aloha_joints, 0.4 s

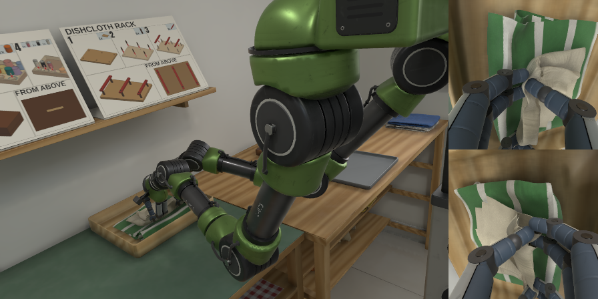R joints -25 35 69 -24 -49 -153, 757 43 65, 34 2 -94, -94 -8 -34, 0, tips 0 4 143, 12 15 144, -12 13 147. L joints -9 23 87 -15 -52 -163, 736 152 58, 34 3 -94, 94 8 34, 0, tips 0 11 142, 12 -2 144, -12 -1 145. Torso joints 548. Base. Camera -198 627 635, 71 -62 -35, -69 -72 -12
[-0.159, 0.408, 1.524, -0.268, -0.914, -2.853, 0.00, 0.000, 0.011, 0.142, 0.012, -0.002, 0.144, -0.012, -0.001, 0.145, -0.442, 0.617, 1.204, -0.418, -0.850, -2.676, 0.00, 0.000, 0.004, 0.143, 0.012, 0.015, 0.144, -0.012, 0.013, 0.147, 0.548, 0.000, 0.000, 0.000]

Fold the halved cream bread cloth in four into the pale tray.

[-0.156, 0.426, 1.501, -0.239, -0.980, -2.870, 0.00, 0.000, 0.001, 0.138, 0.012, 0.005, 0.141, -0.012, 0.009, 0.140, -0.438, 0.642, 1.162, -0.377, -0.898, -2.702, 0.00, 0.000, 0.015, 0.136, 0.012, 0.015, 0.143, -0.012, -0.004, 0.141, 0.548, 0.000, 0.000, 0.000]
